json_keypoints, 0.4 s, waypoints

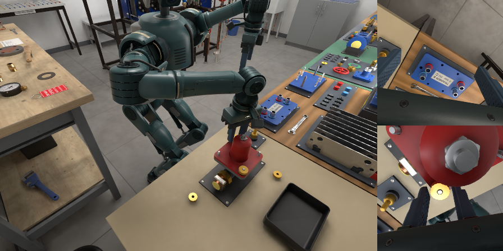R 459 -300 898, -1 1 -100, -64 -77 -1, 33. L 395 10 1022, 0 0 -100, 0 100 0, 110. Base. Camera 507 -779 1354, -31 67 -67, 90 43 1
{"right": {"points": [460.2, -301.2, 1017.7, 476.5, -279.2, 897.9, 442.3, -320.0, 897.5]}, "left": {"points": [395.3, 9.7, 1141.7, 395.2, 74.6, 1021.6, 395.5, -55.4, 1021.7]}, "base": [0.0, 0.0, 0.000]}

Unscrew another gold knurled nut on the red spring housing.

{"right": {"points": [460.3, -300.2, 1018.0, 469.4, -296.0, 898.0, 450.2, -302.3, 898.0]}, "left": {"points": [395.2, 9.8, 1141.9, 395.1, 74.7, 1021.8, 395.4, -55.3, 1022.0]}}
